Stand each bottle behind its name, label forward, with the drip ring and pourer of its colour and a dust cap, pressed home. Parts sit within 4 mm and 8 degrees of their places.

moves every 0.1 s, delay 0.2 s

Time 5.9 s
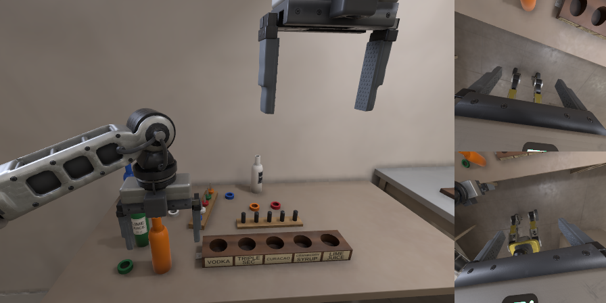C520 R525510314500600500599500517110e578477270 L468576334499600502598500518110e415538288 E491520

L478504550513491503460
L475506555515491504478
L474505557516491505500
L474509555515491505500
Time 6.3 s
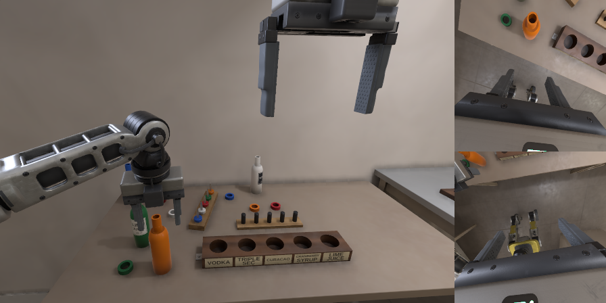C520 R525511314500600500599500517110e578477270 L459579354494598519596500529052e417537288 E491520

L477514551514492505500
L484520537510494504500
L491521521506496502500
L496514509503498501500
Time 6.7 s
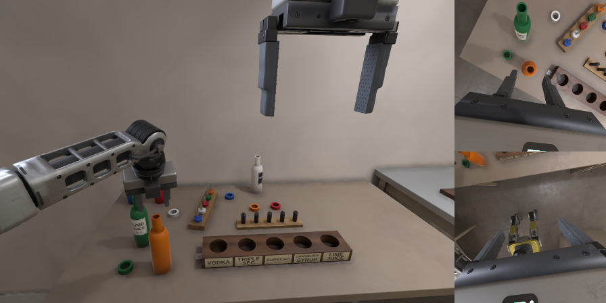C520 R525511314500600500599500517110e578477270 L449586375484592535591500541052e425539291 E491520

hold
hold
hold
L501512499
L502523498
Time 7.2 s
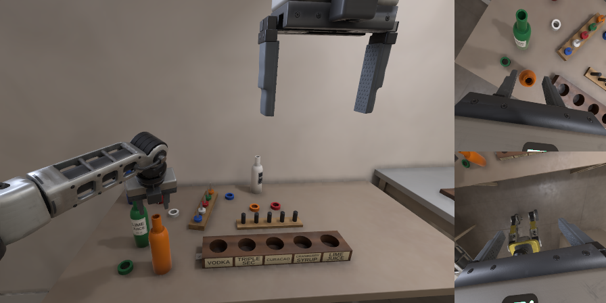C520 R525511314500600500599500517110e578477270 L448588377483591537591500542052e426541291 E491520

L501528499
L500525500
L500517500
L500508500
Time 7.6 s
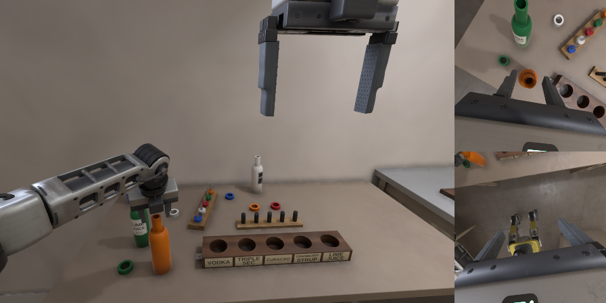C520 R525511314500600500599500517110e578477270 L448599376483591537591500542052e426546291 E491520

hold
hold
L500500500500500500460
L500500500500500500460
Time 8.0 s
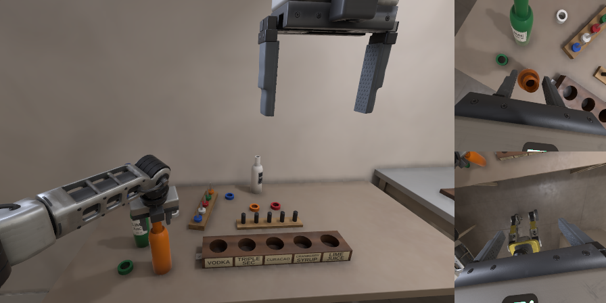C520 R525511314500600500599500517110e578477270 L448601376483591537591500542052e426547291 E491520

L500500500500500500466
hold
L500498500
L500488500
L500474500
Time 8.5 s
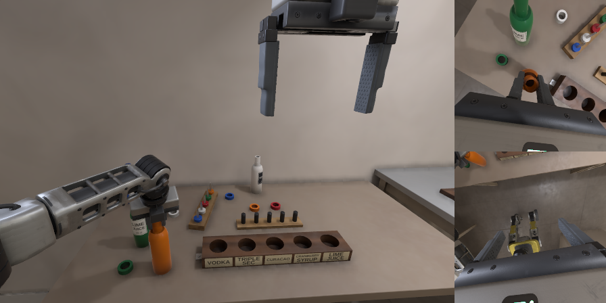C520 R525511314500600500599500517110e578477270 L448601376483591537591500542025e426547291 E491520

L501456500
L501448499
L500453500
R500500500 L500466500
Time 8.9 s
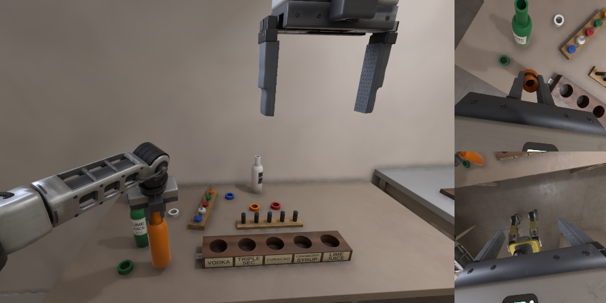C520 R525511314500600500599500517110e578477270 L448588376483592536591500542025e426539291 E491520

L500482500
L501493500
hold
hold
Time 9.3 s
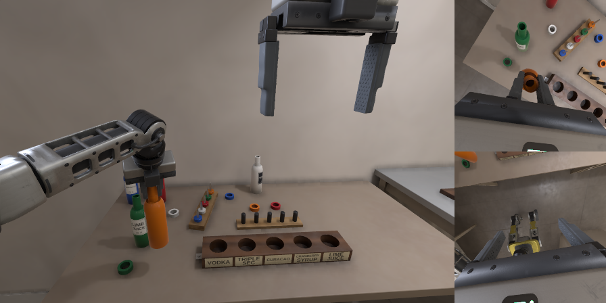C520 R525511314500600500599500517110e578477270 L448576376483591537591500542025e427535291 E491520

hold
B506500496
B516500488
B529499479
R501501503 B540499471
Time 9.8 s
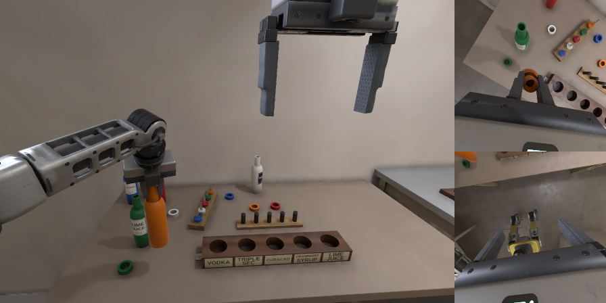C520 R525511314500600500599500517110e578477271 L449576376483591537591500542025e427535294 E491520

B549499464
L501499501 B555498459
B561497455
B565497452
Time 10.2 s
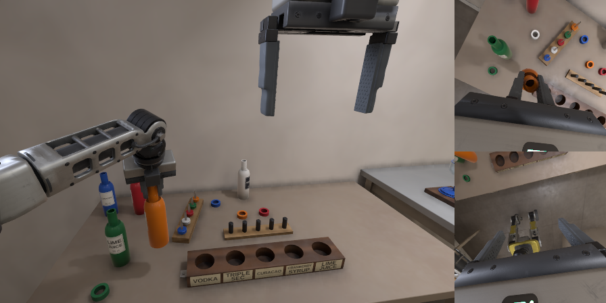C520 R525511314500600500599500517110e579477272 L449576376483591537591500542025e428535296 E491520

L501499500 B566497451
B564497452
L501498499 B561497455
B555498459
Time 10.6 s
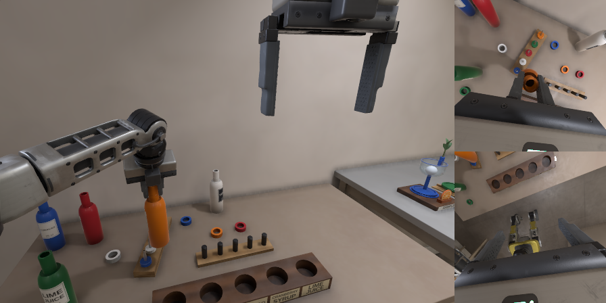C520 R525511314500600500599500517110e578477270 L449577376483591537591500542025e427534291 E491520

B548498464
B539499470
L500497498 B529499478
L499497498 B518500487
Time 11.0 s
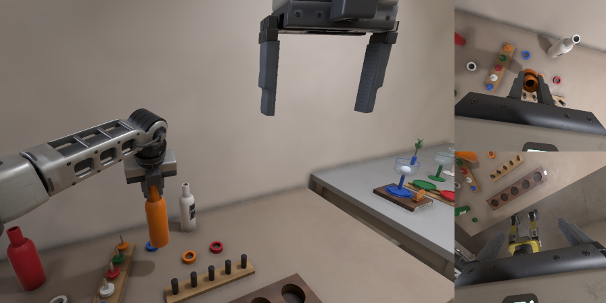C520 R525511314500600500599500517110e578477270 L449577376483592537591500542025e427534291 E491520

L498497497 B507500494
B500500490
B498500476
L503498500 B499500459
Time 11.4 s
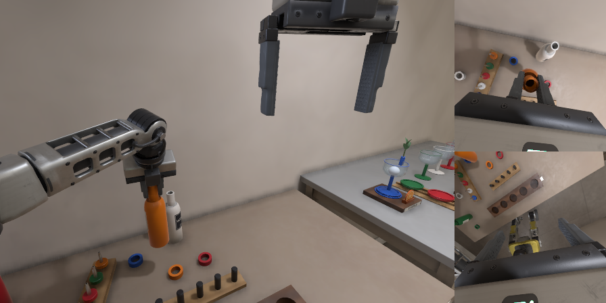C520 R525511314500600500599500517110e578477270 L448576376483591537591500542025e427535291 E491520

B501500445
L503499500 B501500436
R501500499 B501500432
L501498499 B500500433
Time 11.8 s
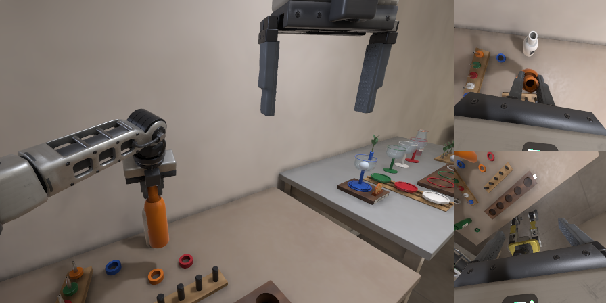C520 R525511314500600500599500517110e578477270 L449577376483591537591500542025e427535291 E491520

B500500437
B500500446
B500501459
L498498500 B500500474
